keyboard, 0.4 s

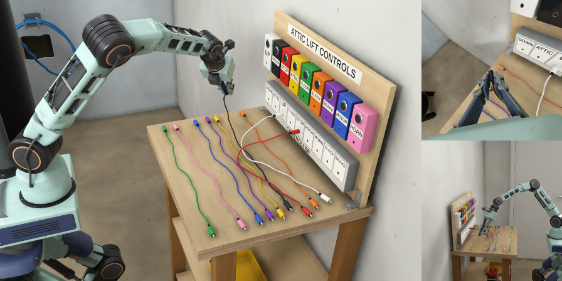R 54 685 1351, 23 79 57, 93 -1 -36, 12. Base. Camera 823, 0 55 83, 100 0 0

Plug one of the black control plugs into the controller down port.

> d17 r8 s3 e16 x12
